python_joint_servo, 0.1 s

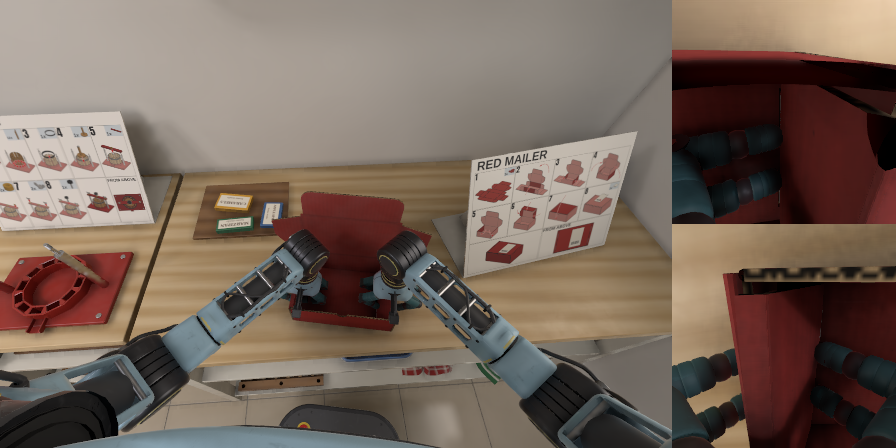R joints 20 16 -48 91 24 -94 -44, 401 -89 10, 0 -3 -100, 1 100 -3, 33, tips 19 -22 109, 19 28 112, -19 27 111, -19 -23 109. L joints 15 13 -42 88 13 -96 -50, 402 125 -9, 1 15 -99, 0 99 15, 6, tips 19 14 108, 19 -8 104, -19 -9 104, -19 14 108. Torso joints 798. Base. Head 6 54. Camera 123 7 689, 59 6 -81, 10 -99 0
right.servo_j([0.348, 0.283, -0.835, 1.587, 0.422, -1.641, -0.763])
right.gripper.move(0.033)
right.move_thumb(0.019, -0.022, 0.109)
right.move_index(0.019, 0.028, 0.112)
right.move_middle(-0.019, 0.027, 0.111)
right.move_ring(-0.019, -0.023, 0.109)
left.servo_j([0.268, 0.233, -0.739, 1.537, 0.225, -1.676, -0.878])
left.gripper.move(0.006)
left.move_thumb(0.019, 0.014, 0.108)
left.move_index(0.019, -0.008, 0.104)
left.move_middle(-0.019, -0.009, 0.104)
left.move_ring(-0.019, 0.014, 0.108)
torso.move(0.798)
base.move(0.000, 0.000, 0.000)
head.move(0.102, 0.940)

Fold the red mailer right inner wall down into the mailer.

right.servo_j([0.347, 0.277, -0.842, 1.550, 0.413, -1.611, -0.769])
right.gripper.move(0.016)
right.move_thumb(0.019, -0.015, 0.103)
right.move_index(0.019, 0.012, 0.104)
right.move_middle(-0.019, 0.012, 0.104)
right.move_ring(-0.019, -0.011, 0.102)
left.servo_j([0.268, 0.229, -0.740, 1.511, 0.223, -1.660, -0.877])
left.move_thumb(0.019, 0.011, 0.107)
left.move_index(0.019, -0.009, 0.107)
left.move_middle(-0.019, -0.010, 0.107)
left.move_ring(-0.019, 0.011, 0.107)
